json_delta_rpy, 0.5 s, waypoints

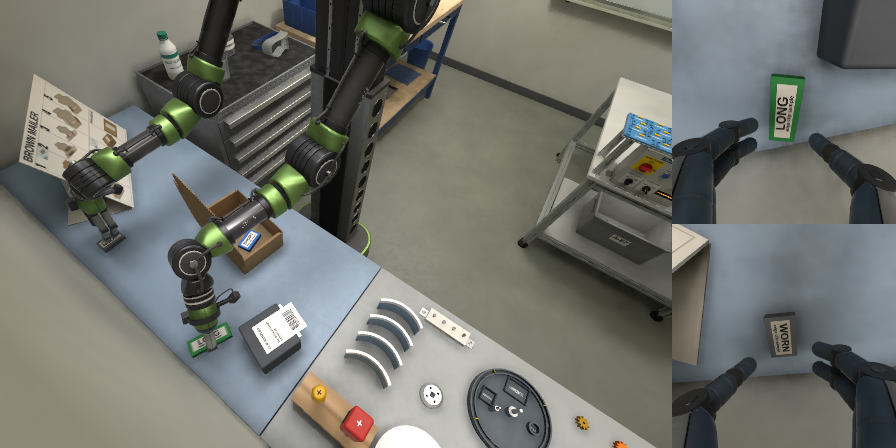R 706 -285 921, 24 0 -97, -1 100 0, 58, tips 0 -38 146, 12 37 147, -12 37 147. L 723 179 920, 22 -9 -97, 38 92 0, 53, tips 0 35 145, 12 -35 147, -12 -36 146. Base. Camera 731 521 1711, -49 -29 -82, -59 80 7

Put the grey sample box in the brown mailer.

{"right": {"position": {"x": -2.3, "y": -2.9, "z": -50.3}, "rotation": {"roll": 0.0, "pitch": -0.1, "yaw": 0.0}, "grip": 0.47, "thumb": {"thumb_x": 0.0, "thumb_y": 0.5, "thumb_z": 0.0}, "index": {"index_x": 0.0, "index_y": -0.3, "index_z": 0.0}, "middle": {"middle_x": 0.0, "middle_y": -0.3, "middle_z": 0.0}}, "left": {"position": {"x": 1.1, "y": -4.8, "z": -50.3}, "rotation": {"roll": 0.1, "pitch": -0.7, "yaw": 0.0}, "grip": 0.46, "thumb": {"thumb_x": 0.0, "thumb_y": 2.9, "thumb_z": 0.7}, "index": {"index_x": 0.0, "index_y": -1.7, "index_z": 0.3}, "middle": {"middle_x": 0.0, "middle_y": -0.8, "middle_z": 0.8}}, "base": {"forward": 0.1, "left": 0.0, "turn_left": 0.0}}
